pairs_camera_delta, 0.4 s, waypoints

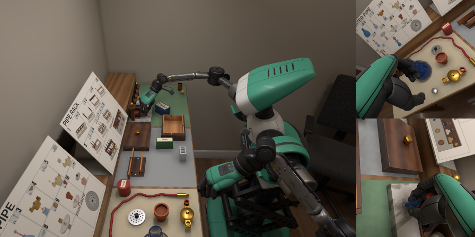R -191 -42 1411, -23 70 67, -62 42 -66, 5, tips 15 35 124, 24 55 125, 7 55 125, -10 43 56, -22 42 51. L 111 226 725, -4 81 59, 100 1 7, 31, tips 15 -24 124, 23 -70 125, 6 -70 125, -10 -41 66, -21 -39 59. Base. Camera 867, 5 -81 -59

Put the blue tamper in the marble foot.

R: position x=+0 y=+5 z=+4 grip=-5 thumb thumb_x=+0 thumb_y=+10 thumb_z=-3 index index_x=-1 index_y=-5 index_z=-2 middle middle_x=+0 middle_y=-5 middle_z=-3 ring ring_x=+0 ring_y=+0 ring_z=+0 little little_x=+0 little_y=+0 little_z=+0 | L: position x=+0 y=+0 z=+0 thumb thumb_x=+0 thumb_y=+0 thumb_z=+0 index index_x=+0 index_y=+0 index_z=+0 ring ring_x=+0 ring_y=+0 ring_z=+0 little little_x=+0 little_y=+0 little_z=+0
